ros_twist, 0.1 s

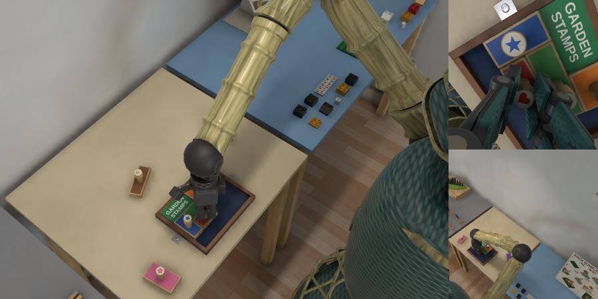R 550 130 59, 0 1 -100, 55 -84 -1, 18. Camera 246 648 1170, 25 -52 -81, -90 -44 0

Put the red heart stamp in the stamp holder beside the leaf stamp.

twist: {linear: {x: 0.003, y: -0.005, z: 0.002}, angular: {x: -0.03, y: 0.00, z: 0.00}}
gripper: {position: 0.028}
